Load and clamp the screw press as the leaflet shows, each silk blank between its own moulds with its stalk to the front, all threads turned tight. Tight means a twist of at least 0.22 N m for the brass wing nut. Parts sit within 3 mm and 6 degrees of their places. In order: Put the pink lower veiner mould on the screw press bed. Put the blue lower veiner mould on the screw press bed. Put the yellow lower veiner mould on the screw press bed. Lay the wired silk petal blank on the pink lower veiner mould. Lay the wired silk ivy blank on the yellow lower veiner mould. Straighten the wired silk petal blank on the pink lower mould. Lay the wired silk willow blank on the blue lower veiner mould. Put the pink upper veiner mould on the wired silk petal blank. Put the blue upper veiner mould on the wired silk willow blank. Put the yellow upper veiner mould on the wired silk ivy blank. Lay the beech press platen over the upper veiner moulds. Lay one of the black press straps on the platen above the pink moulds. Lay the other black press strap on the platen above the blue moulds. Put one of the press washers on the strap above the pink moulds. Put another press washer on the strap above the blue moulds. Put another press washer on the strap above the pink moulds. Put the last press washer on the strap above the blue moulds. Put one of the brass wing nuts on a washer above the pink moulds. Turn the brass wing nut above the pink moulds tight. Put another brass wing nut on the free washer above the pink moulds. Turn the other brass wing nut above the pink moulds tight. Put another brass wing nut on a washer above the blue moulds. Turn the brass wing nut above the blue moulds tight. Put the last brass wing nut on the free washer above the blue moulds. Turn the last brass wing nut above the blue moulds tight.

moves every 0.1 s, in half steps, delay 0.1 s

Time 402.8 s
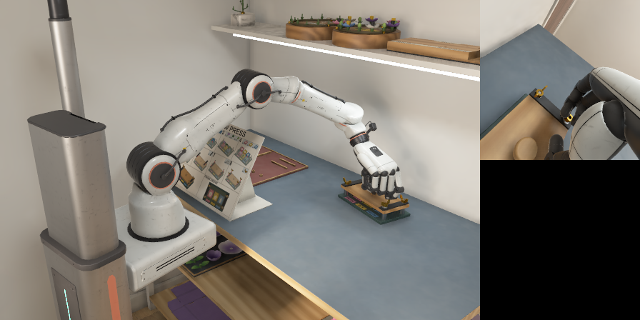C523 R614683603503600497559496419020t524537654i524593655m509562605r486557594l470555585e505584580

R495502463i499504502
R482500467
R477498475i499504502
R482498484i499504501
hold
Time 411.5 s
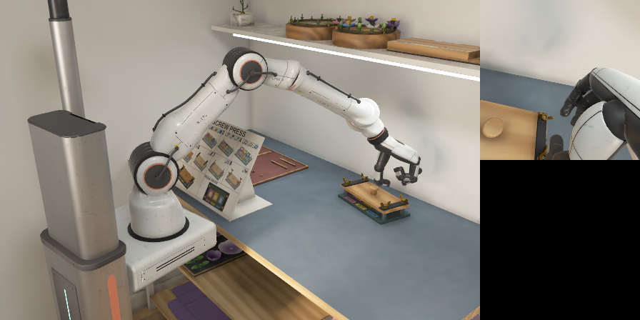C523 R624670598503600499599497510021t524537654i524596656m509562605r486557594l470555585e499565560

R504496502503466500500
R504496502503466500500
R501498501503466500500
R500500503503464500500
R499500501503462500500
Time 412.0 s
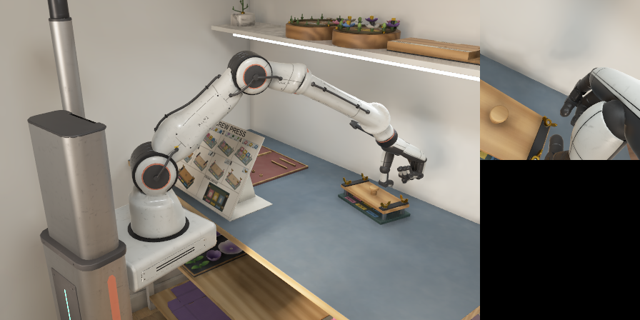C523 R626670598504600500589497545021t524537654i524596656m509562605r486557594l470555585e503568556

R499502501504462502500
R497502500504458502500
R494506500503446500500
R492508497503440500500
R486512494503434503500
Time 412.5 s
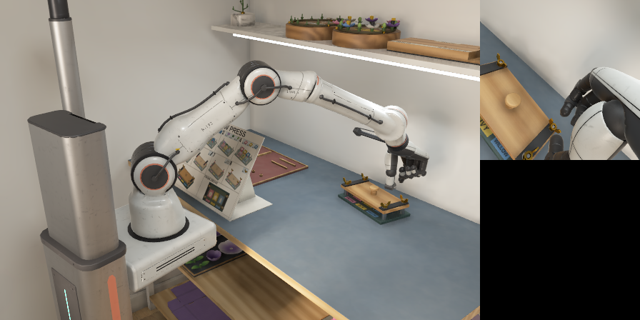C523 R625671599504600501561497579021t524537654i524596656m509562605r486557594l470555585e511576552

R480518488503426503500
R475524482503428503500
R472526480501440504500
R471524481501452504500
R473522484500466506500
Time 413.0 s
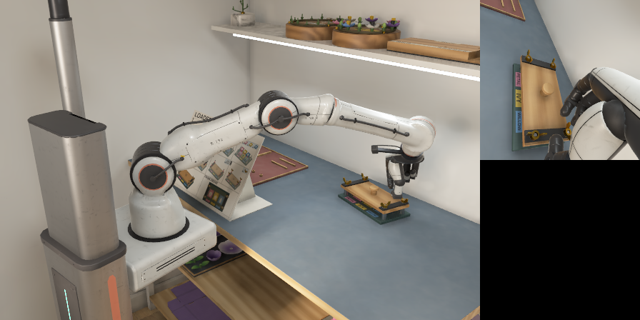C523 R621676596503600503507497600021t524537654i524596656m509562605r486557594l470555585e521594550

R480514488500478506500
R487506495
R493500498500498503500
R494498500
hold
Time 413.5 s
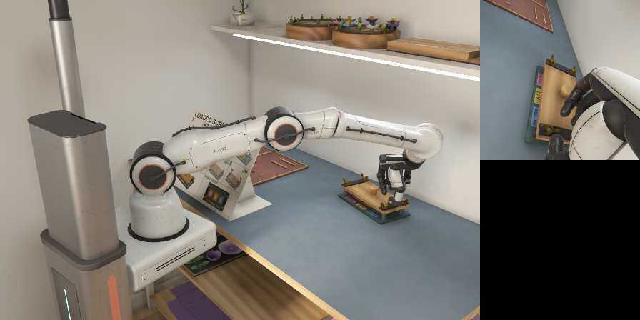C523 R617679593500600503489497599021t524537654i524596656m509562605r486557594l470555585e524603549

hold
R497500500t500501500
R496512501t500506500i500494500
R493524501501500501500t500511500i501489500
R493528501t501505499i501496499m500500499r500500498l500500499
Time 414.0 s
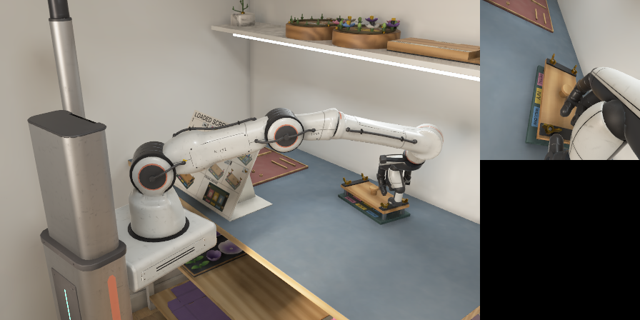C523 R617682593500600503489497599016t524540654i524593656m509562605r486557594l470555585e524604549

R496522501500502500500t500498500i500499500m500500501r500499500l500500499
R497512500500516500500t500498500i500497500m500500501l500501500
R499502499500530500500t500500501i500496501r500500501l500500501
R497494497501536499500t500504500
R496494498500536497500t500503500i500499500
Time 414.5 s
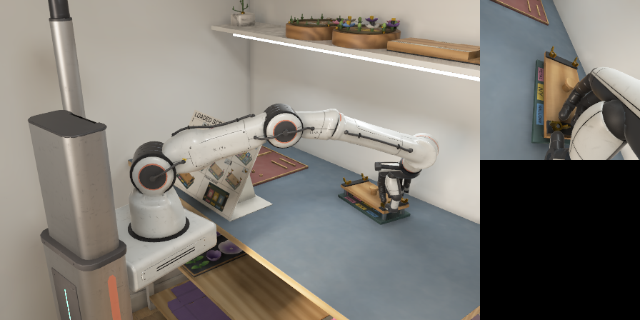C523 R616686593499600504501496600010t524543655i525587657m509562606r486557594l470556585e522598549

R497496497500536497500t501509497i502492496m500500497r500501497l501500498
R496496498500536497500t500501500i500499500m499500500r500500499l501500500
R496496498499536499500t500502499i500497499l500500499
R496494498499536499500t501506498i501494498m500500497r500500498l500501498
R496496498500536497500t500500501i500502501m500500501r500500501l500500501
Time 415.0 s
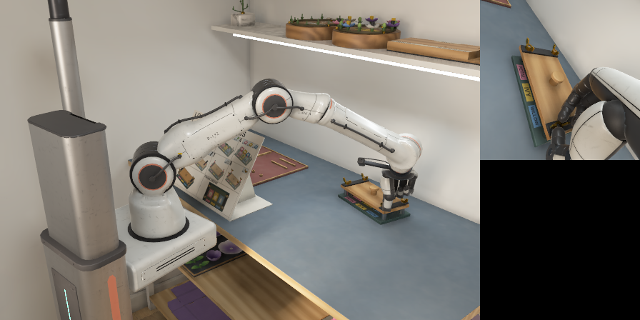C523 R616686593500600504538497592003t525548654i526583656m509561605r486557593l470555584e514580548

R496496498500536497500
R496496498499534499500i499504502
R497496500499534499500i499502501
R497496500499536499500
R496498498499536499500
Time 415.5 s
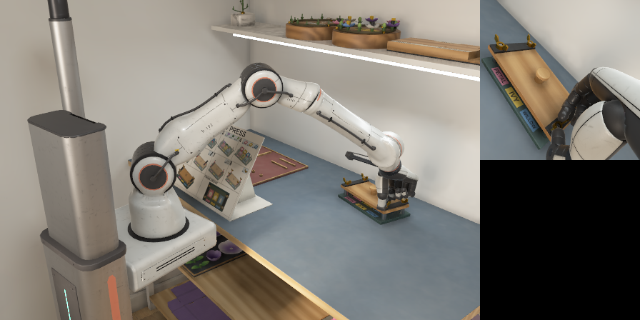C523 R616686592501600503564497576004t524548655i526585657m509561606r486557594l470555585e509573550

R496498498499536499500i500500499
R494498500499536499500
R494498500497536500500
R496498498497534500500t501501500i500498500
R496498498499528499500
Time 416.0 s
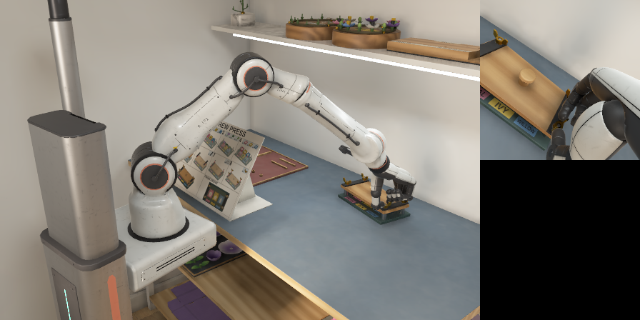C523 R615686592502600503589497546005t524548655i525587657m509562606r486557594l470555585e502566554

R496498498499524499500
R496498498497522500500
R496498498497520500500i499497499
R497498497499520499500
R497498497499522499500t502502499i500497498
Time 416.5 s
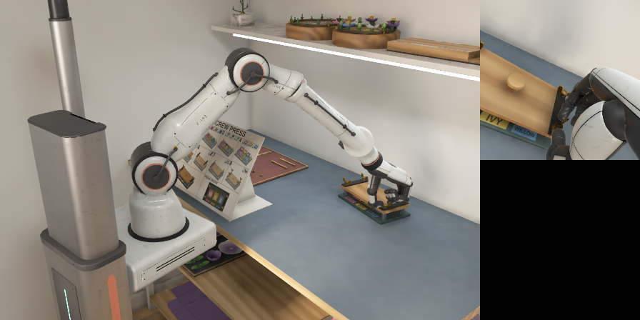C523 R615686592503600502596497526005t524548655i525586657m509561606r486557594l470555585e500564557

R496498496499522501500i500497498
R496498496499524501500i500496498
R497498497499526499500
R497498497499530499500
R496496496499534501500i500495498
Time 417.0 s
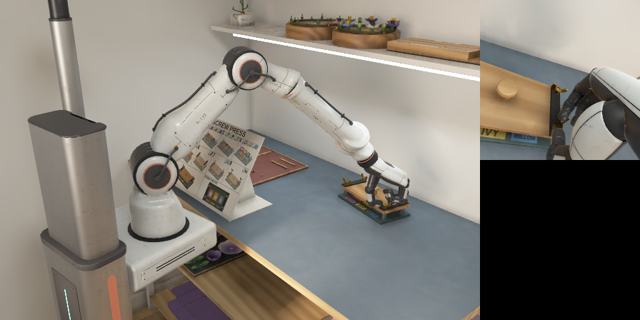C523 R615686592503600501600497505005t524548655i525587657m509561606r486557594l470555585e499564560

R496496496497538500500
R496496496499538499500
R494496497499538499500i500495498
R494496497499538499500t503503499i501494497
R494496497499538501500
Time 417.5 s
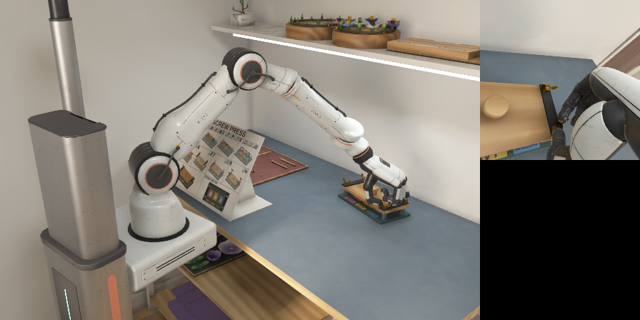C523 R614686593503600500596497472005t523547655i525586657m509561606r486557594l470555585e499567566

R493496496499540501500t504503499
R493496496499538501500
R492496497499536501500t505504499i500493497
R493496498500530500500i500493496
R494496497500518500500t506505498
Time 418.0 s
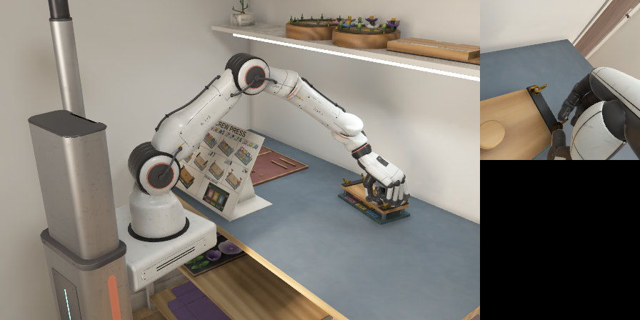C523 R614686593503600499583497444006t522547655i526586657m509561606r486557594l470555585e501571570

hold
R494496497499506501500t507505498
Ri500493496
Rt508506498
hold
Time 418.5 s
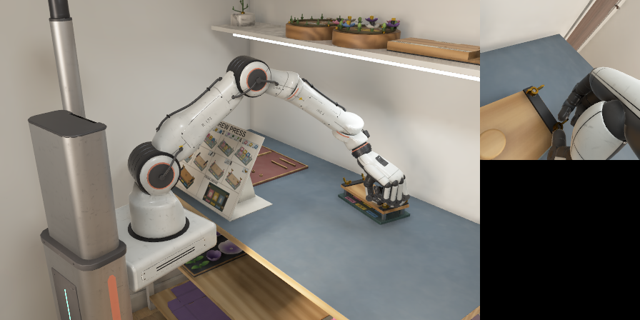C523 R614686593503600498579497439006t522547655i525586657m509561606r486557594l470555585e502572571

R494496497500492500500t509500498i500498496
R494494497500472500500t509493501i498505496
R494484497499466501500t507487500i497511496
R496466498500482500500t505487501i497512498
R497448500500496500500t497491500i498509501
